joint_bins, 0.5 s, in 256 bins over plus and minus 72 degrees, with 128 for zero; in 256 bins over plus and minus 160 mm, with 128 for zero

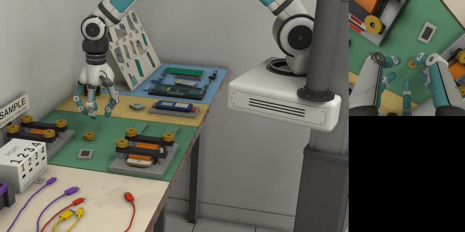R joints -28 38 98 0 45 28, 555 265 103, 0 0 -100, 100 1 0, 51, tips 0 -34 146, 31 -10 147, 20 27 147, -19 27 146, -32 -10 146. Torso joints 723. Base. Camera -336 1358 654, 46 -80 -37, -86 -51 3

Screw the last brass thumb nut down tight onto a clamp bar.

131 142 115 129 127 64 82 128 128 128 128 128 128 128 128 128 128 128 128 128 128 128 128 128 128 128
